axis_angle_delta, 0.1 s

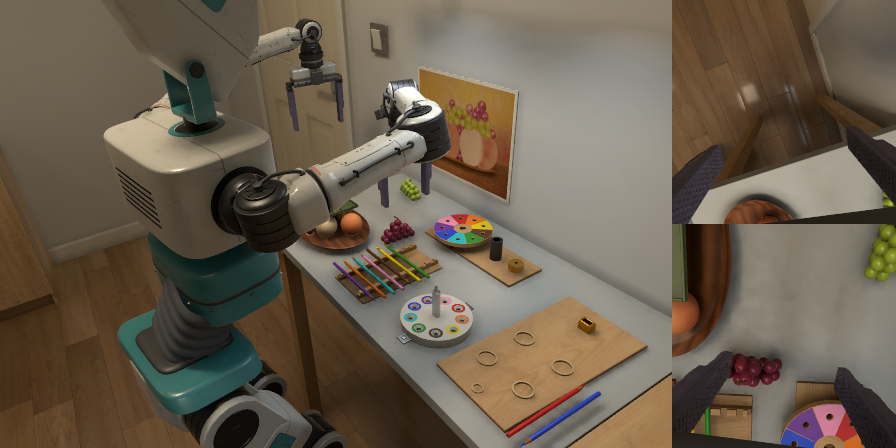R 545 -53 97, 0 0 -100, 96 -26 0, 106. L 589 340 195, 0 0 -100, 93 -36 0, 128. Base. Camera -291 -864 702, 52 69 -50, 76 -64 -9

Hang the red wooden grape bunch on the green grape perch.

right position: -1.4 -0.5 -0.6
left position: 0.0 0.0 0.0
base: 0.0 0.0 0.0
